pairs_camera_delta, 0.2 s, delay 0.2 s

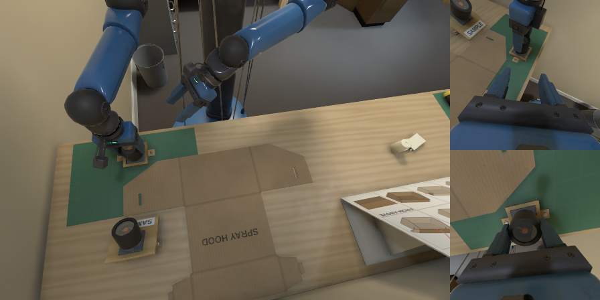R -289 -3 625, -5 37 93, -99 12 -10, 59. L -142 -120 600, -73 56 39, -47 -83 30, 59. Base. Camera 649, 5 -37 -93

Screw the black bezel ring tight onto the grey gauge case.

R: position x=+0 y=+0 z=+0 rotation rx=+0.1 ry=-0.4 rz=-0.9 grip=+15 | L: position x=+0 y=+0 z=+0 | base forward=+0 left=+0 turn_left=+0.0
